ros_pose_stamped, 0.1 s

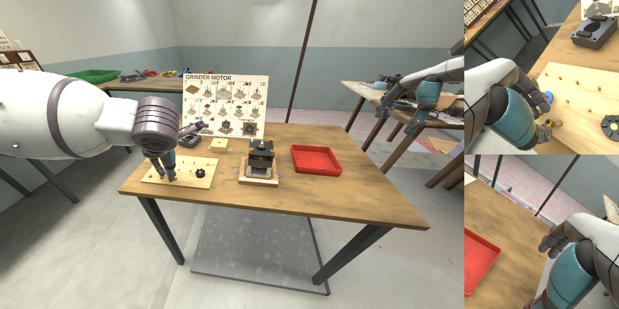R 726 -449 220, -1 0 -100, 100 -5 -1, 90, tips 22 3 153, 34 113 155, 9 113 154. L 619 250 54, 0 0 -100, -63 -78 0, 20, tips 21 -38 153, 34 -78 155, 9 -78 155. Base. Head 4 38. Camera 264 6 419, 79 6 -61, 7 -100 0
right_pose: {position: {x: 0.7264, y: -0.4491, z: 0.2195}, orientation: {x: -0.725, y: -0.688, z: 0.004, w: 0.002}}
right_gripper: {position: 0.0898}
right_thumb: {thumb_x: 0.0216, thumb_y: 0.0029, thumb_z: 0.1533}
right_index: {index_x: 0.0339, index_y: 0.1132, index_z: 0.1547}
right_middle: {middle_x: 0.0094, middle_y: 0.1129, middle_z: 0.1543}
left_pose: {position: {x: 0.6189, y: 0.2496, z: 0.0544}, orientation: {x: 0.943, y: -0.334, z: 0.000, w: 0.001}}
left_gripper: {position: 0.0199}
left_thumb: {thumb_x: 0.0214, thumb_y: -0.0377, thumb_z: 0.1534}
left_index: {index_x: 0.0338, index_y: -0.0783, index_z: 0.1550}
left_middle: {middle_x: 0.0093, middle_y: -0.0777, middle_z: 0.1546}
base: {forward: 0.0000, left: 0.0000, turn_left: 0.000}
head: {pan: 0.075, tilt: 0.661}

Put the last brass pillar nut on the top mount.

right_pose: {position: {x: 0.7266, y: -0.4490, z: 0.2194}, orientation: {x: -0.725, y: -0.688, z: 0.004, w: 0.003}}
right_gripper: {position: 0.0902}
right_thumb: {thumb_x: 0.0216, thumb_y: 0.0025, thumb_z: 0.1532}
right_index: {index_x: 0.0338, index_y: 0.1135, index_z: 0.1547}
right_middle: {middle_x: 0.0094, middle_y: 0.1131, middle_z: 0.1543}
left_pose: {position: {x: 0.6200, y: 0.2486, z: 0.0364}, orientation: {x: 0.943, y: -0.334, z: 0.001, w: 0.001}}
left_gripper: {position: 0.0201}
left_thumb: {thumb_x: 0.0213, thumb_y: -0.0379, thumb_z: 0.1534}
left_middle: {middle_x: 0.0092, middle_y: -0.0783, middle_z: 0.1548}
